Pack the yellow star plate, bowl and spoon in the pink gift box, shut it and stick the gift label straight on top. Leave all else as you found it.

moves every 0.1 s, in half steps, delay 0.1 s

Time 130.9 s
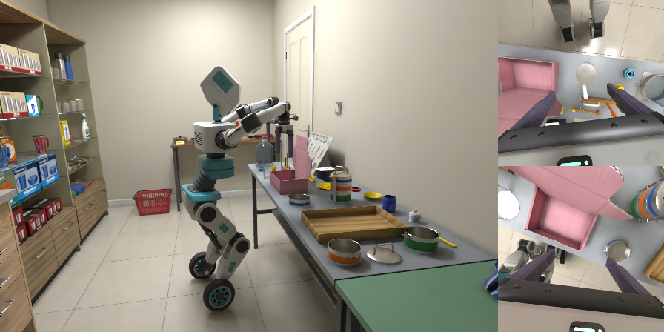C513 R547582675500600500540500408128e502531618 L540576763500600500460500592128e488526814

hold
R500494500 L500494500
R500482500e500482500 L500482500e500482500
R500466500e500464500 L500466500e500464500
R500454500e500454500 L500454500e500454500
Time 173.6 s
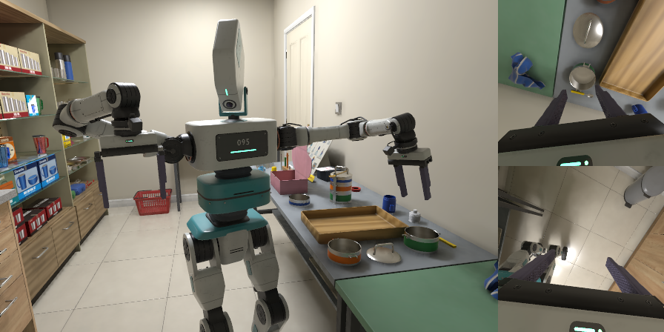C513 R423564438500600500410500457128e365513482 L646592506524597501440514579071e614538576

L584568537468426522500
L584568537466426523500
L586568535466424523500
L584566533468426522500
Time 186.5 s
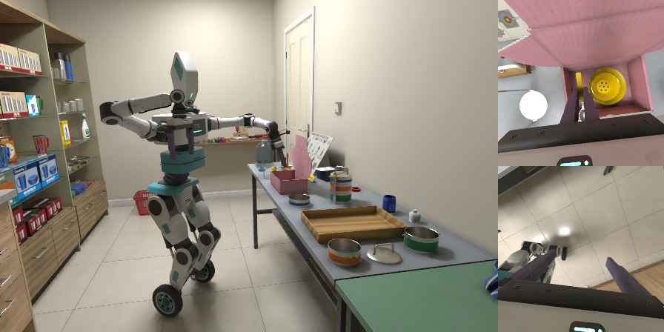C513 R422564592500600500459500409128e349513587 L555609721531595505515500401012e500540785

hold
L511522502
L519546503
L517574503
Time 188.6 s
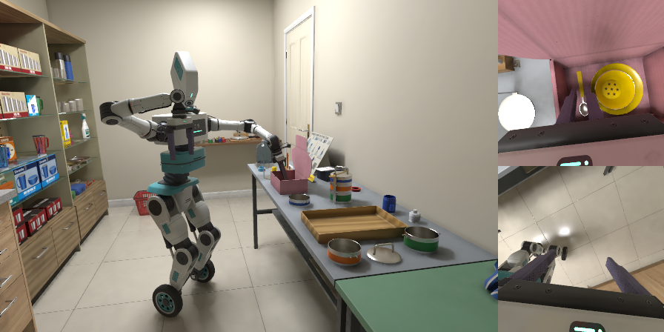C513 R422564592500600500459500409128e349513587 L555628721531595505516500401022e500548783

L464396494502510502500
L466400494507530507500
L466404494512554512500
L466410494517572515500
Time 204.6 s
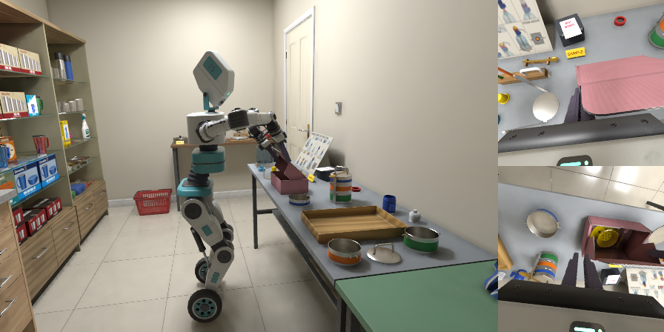C513 R555587664538590521481486597014e488524587 L545604730558581509515500401002e507531797

R589506540518492521540 L486538499506500464500
R570530558514494520540 L485544497505500460500
R550554572509494517523e569516575 L489544498505500462500e518538434
R541568578507496517500 L494534499503500471500e514520434
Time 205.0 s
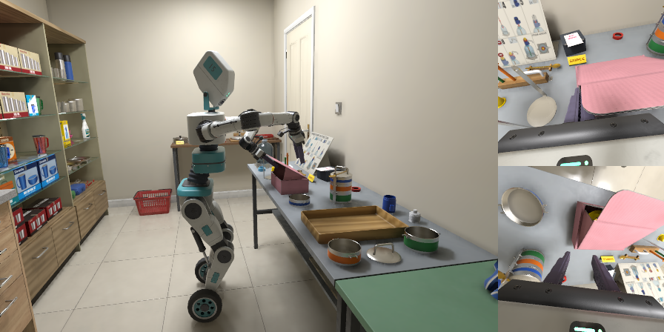C513 R572591674521592534480470593054e501526598 L543612729578561513516501401002e511539788

R537570579507496517500 L496520499501500484500e507512460
R537570579507496517500 L500502500500500500500e501492492
R537570577507496515500 L502490502499500514500
R530566574506496513500 L506476501495500527500
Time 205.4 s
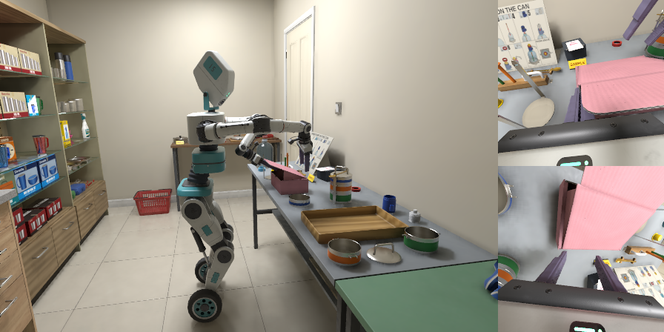C513 R580605691507592540481462591070e514534617 L542615729583554514516501401002e513541778

R520568565504498511500 L509464502492500536500
R510566551501500508500 L513456502493500540500
R498562535500500502500 L515458503493500538500e476470557
R494552523 L514466501495500527500
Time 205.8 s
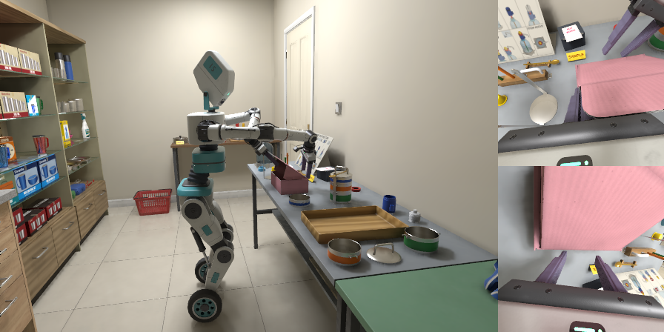C513 R583619704499590543483458589070e520545637 L544607730564576510515501401002e509530791

R493542518 L510478500497500515512
R494524511500500500500 L504488499499500504500
R496508503
hold
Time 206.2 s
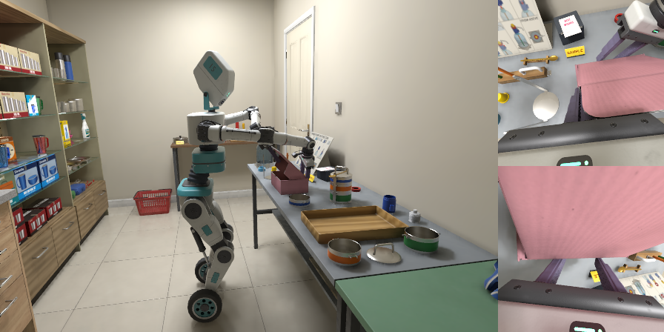C513 R582627707499590543482458589070e520550640 L546603730555583509515500401005e506528797

hold
L500500500500500500500
hold
hold
L486488499498500502500
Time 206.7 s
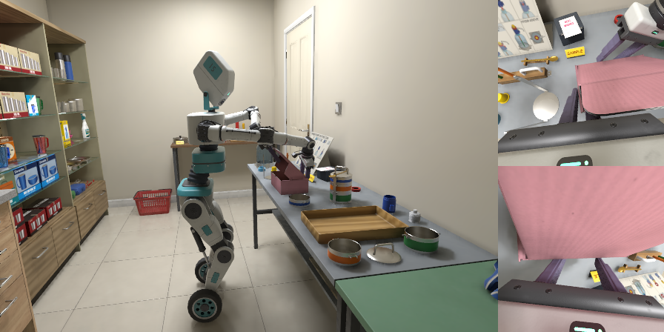C513 R582627707499590543482458589070e520550640 L546603730555583509515500401014e507528796

L467474498499500504500
L456458502501502508500
L453446511504506509500
L465432529508516509500
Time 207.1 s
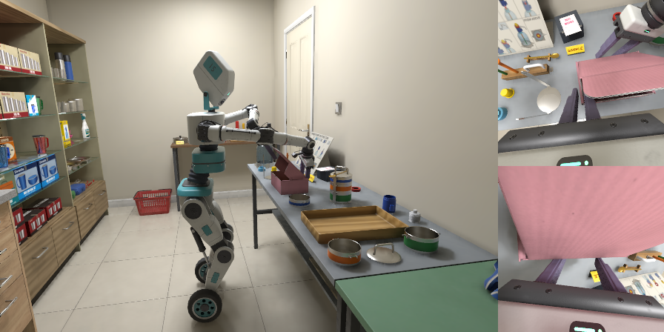C513 R582626707499590543482458589070e520550640 L538596730552585508514501401014e505525798

L483422542514528510500
R500500502 L510416522516540511500
L531414492519546515500e482460501
L538422464523552516500
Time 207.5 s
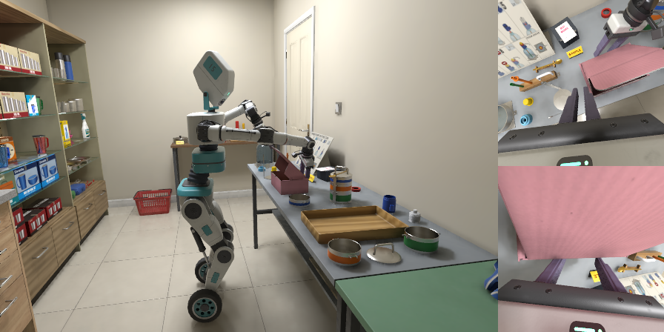C513 R582626707499590543482458589070e520550640 L537579735547588505490511401014e498517806

L536434442527556513540
L526460422527556511540
L516484410526554509540
L508498421522544508540
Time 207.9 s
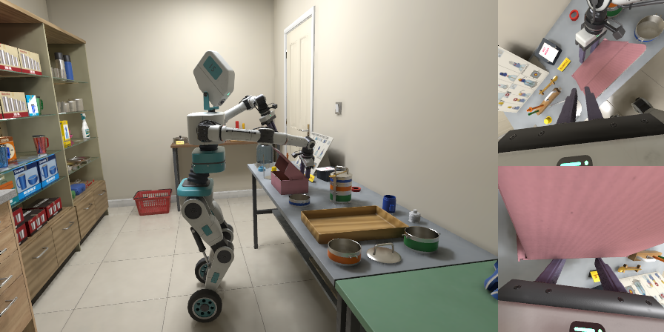C513 R582627707499590543482458589070e520550640 L544567721539592505450525417031e501510794

L504500444515530505540
L503500473506516501540
L502500491500506500540
L502500502498500500540
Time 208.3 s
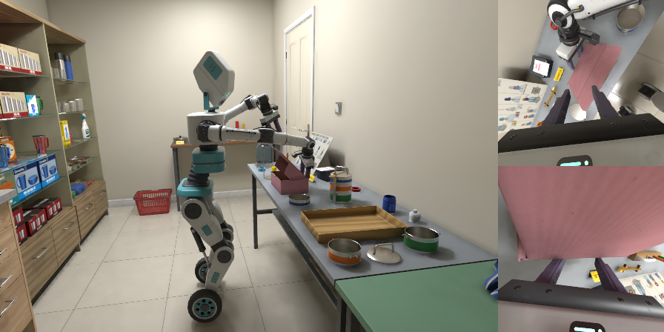C513 R582626707499590543482458589070e520550640 L544567711537593507434531431062e505509780

L500500502498500498540
L500500500500500498525
hold
hold
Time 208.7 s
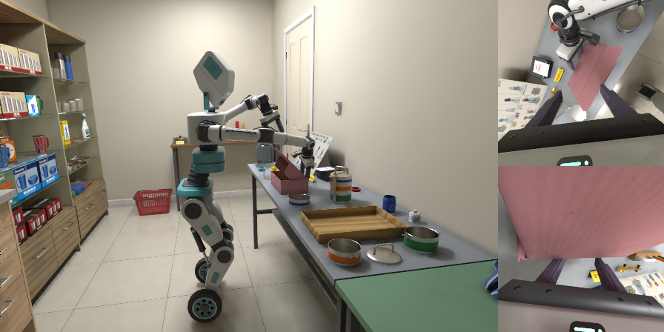C513 R582626707499590543482458589070e520550640 L545567711537593506434531431094e505509781

hold
hold
hold
R498500500 L508510501
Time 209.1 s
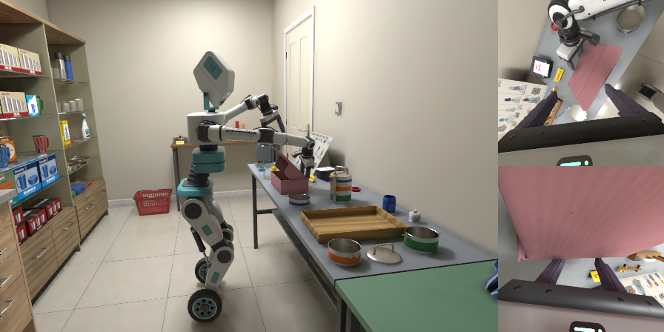C513 R582626707499590543482458589070e520550640 L545567711537593506434531431119e505509781

L516518501
R498500498 L519522503
L517520503
L504522499
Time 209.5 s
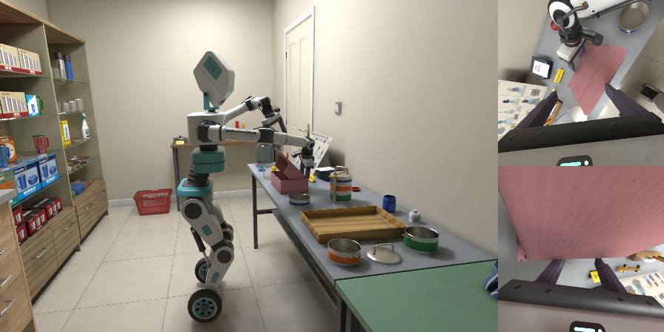C513 R581627707499590543482458589070e520550639 L548570712537593506434531431119e506511780

L491528498
L486540499501498496500
L486548499502498489500
R496502503 L490552500503498485500
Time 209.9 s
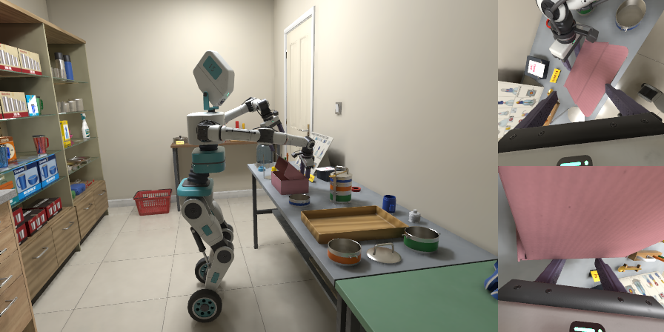C513 R582626707500590543482458589070e520550639 L544576711537593505434530432120e506513781

L498554502505496483500
L509556504505496483500
L515556505503496483500e506512487
L513548506504496487500
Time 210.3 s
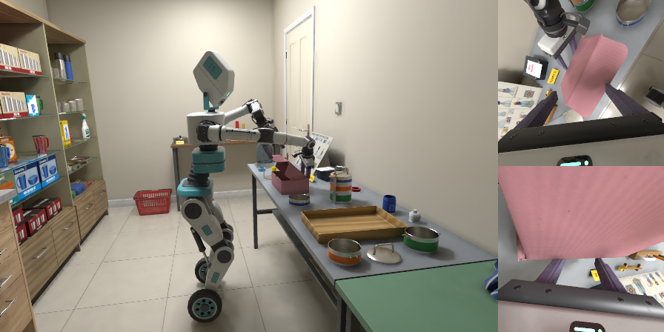C513 R583626706500591543482458589070e520550640 L542587710544589506436536432119e508516780

L511534506
L509520504503498493500
hold
hold
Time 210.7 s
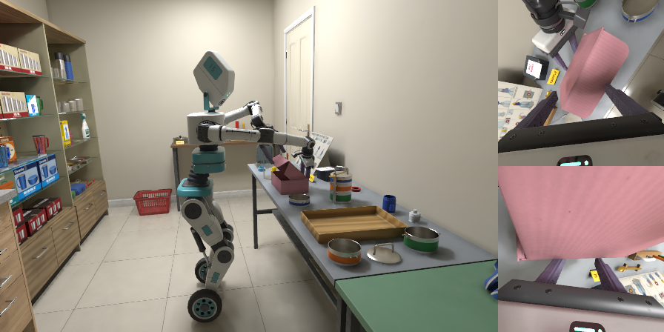C513 R582626707500590543482458589070e520550639 L544593711548587508439540432119e509518779

hold
L508508501499500506500
L514516501499500514500
L523524504496500523500
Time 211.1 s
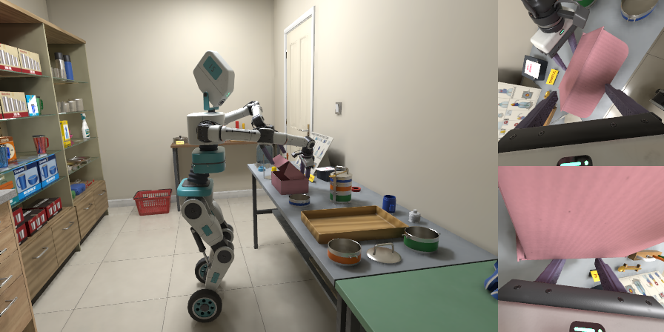C513 R582626707500590543482458589070e520550639 L544594711545589507437537432119e509519779

L527530503495500529500
L525534503496500533500
L519536503496500531500
L513538502496498523500
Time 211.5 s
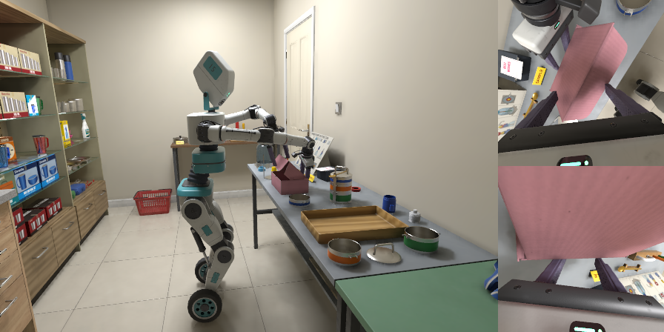C513 R582626707500590543482458589070e520550639 L549600711523597503430519432119e511525780

L511540502498498513500
L506546501501498496500
R498498500 L500550500503498485500
R505480493 L489542496501500496500
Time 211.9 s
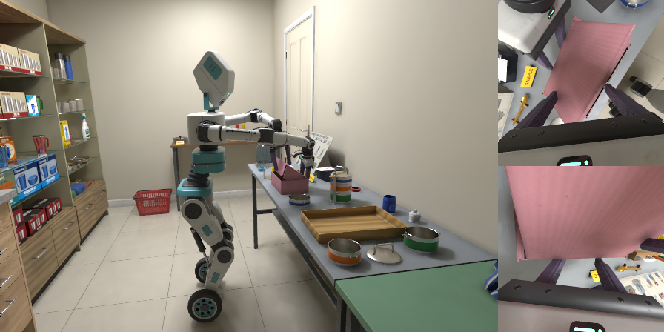C513 R582626707499590543482458589070e520550639 L550609712518598503429515431120e512532779

R511454482 L483532497497500515500
R510426468 L483530497493498528500
R504412458 L486530499492498532500
R501418463 L489526498495500527500
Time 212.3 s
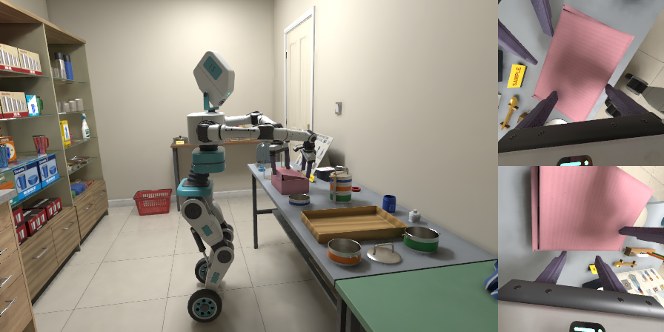C513 R583615702499590543482458589070e520545636 L547616711507600502428506431119e513536778

R501440473 L492522499496500521500
R499470486 L494516499
hold
hold
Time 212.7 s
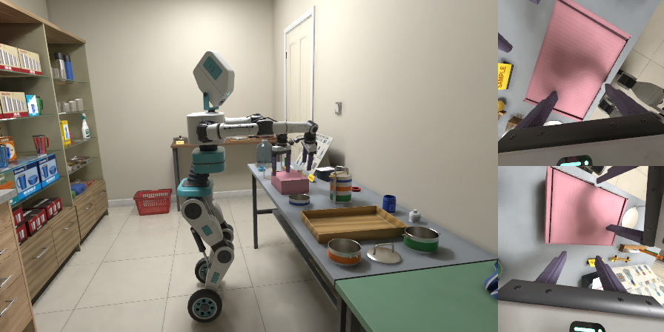C513 R583603697499590543482458589070e519539631 L547618711497600500428498431119e513540776

hold
R502502500
R502502498 L496506499
R503502483 L496488499
R503500461 L496464501499500504460
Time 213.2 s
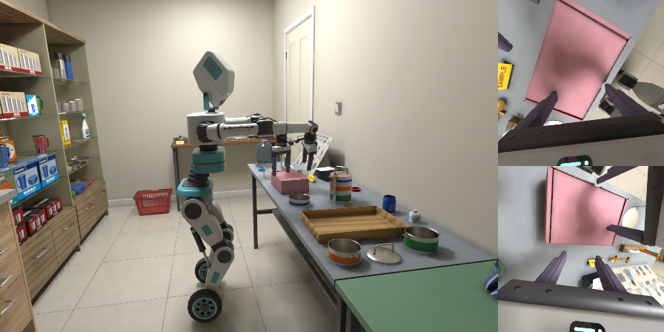C513 R583604697499590543482458589070e519539631 L547618711497600500428498431119e513540776

R504500432 L502440502505504493460
R505498416 L509432504511508482460
R503500426 L528448511519512470460
R501500451 L553470521525514461460
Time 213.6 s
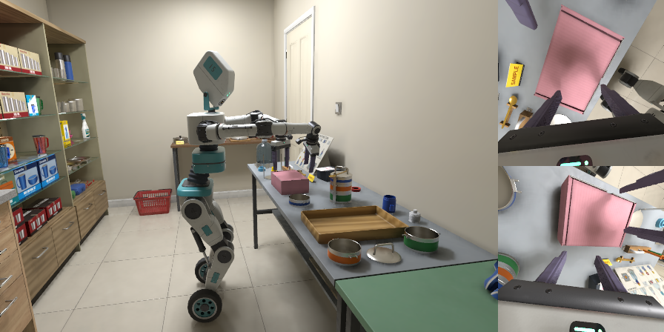C513 R584604683499590543482458589070e517539624 L547608711503600504426505433087e513533776

R502502477 L579486530526516456500
L599490539526518454500e497474482
L614494546526518454500
R500500500 L621496547526518454500
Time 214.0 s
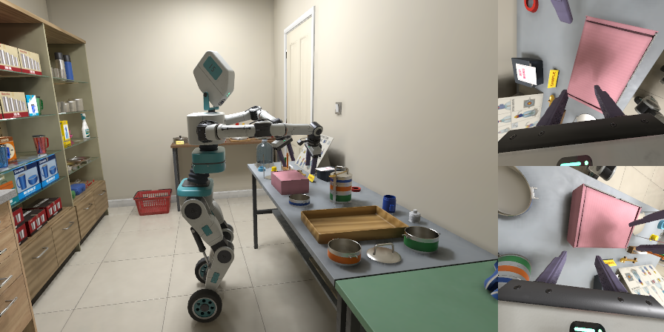C513 R585604677499590543482458589070e516539620 L563603718535591520426540446056e512526772

L621502551525516457500
L618506553525516457500
L606510558525516457500
L591514554523516459500
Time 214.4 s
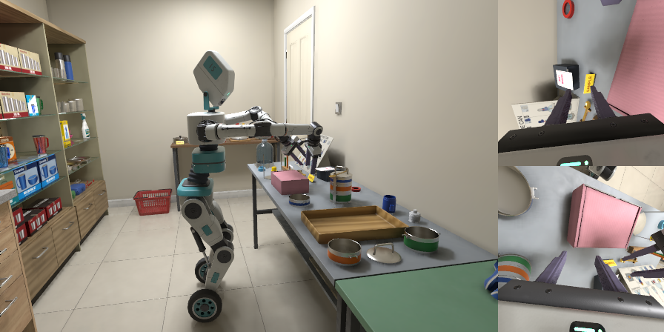C513 R585604677499590543482458589070e516539620 L589603729565570530439571466047e512528770

L567512542518514468500
L540510527512508479500
L517506513504504489500
hold
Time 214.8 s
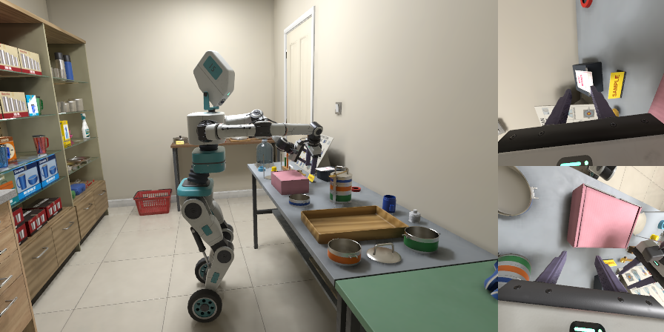C513 R585604677499590543482458589070e516539620 L604605738582548532455588483047e513534770

L500500502500500500500
L500500500
L500502500500500500503
L507514503
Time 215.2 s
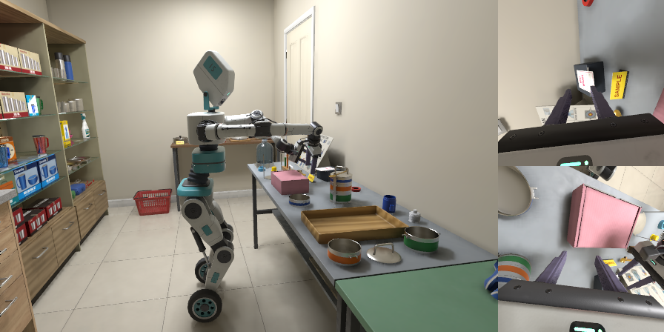C513 R585604677499590543482458589070e516539620 L605605739583547531456588483047e513534770

L514528508
L522540508
L528544511
L531536513
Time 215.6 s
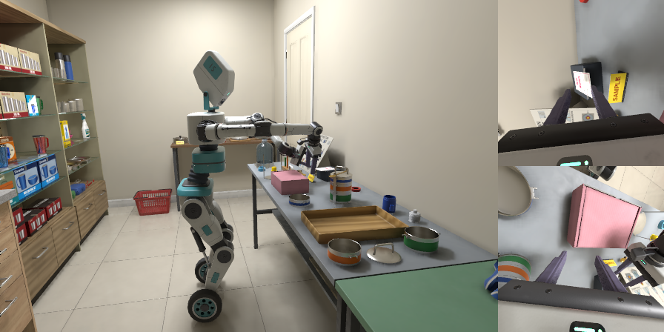C513 R585604677499590543482458589070e516539620 L608612740583547531456588483050e514539769

L530524511
L528518509
L524514510
L513508506
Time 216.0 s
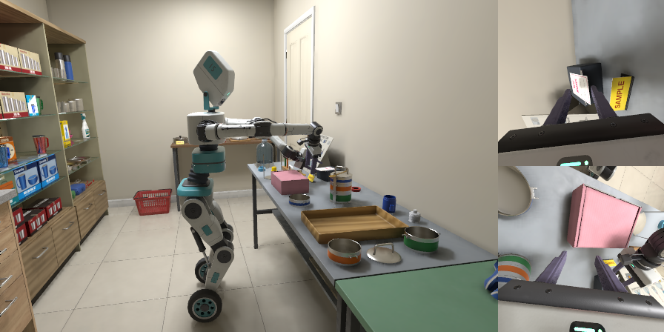C513 R585604677499590543482458589070e516539620 L615617743582547532456588483050e514546766

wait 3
L500500500500500500460
L500500500500500500460
L500500500500500500460
hold
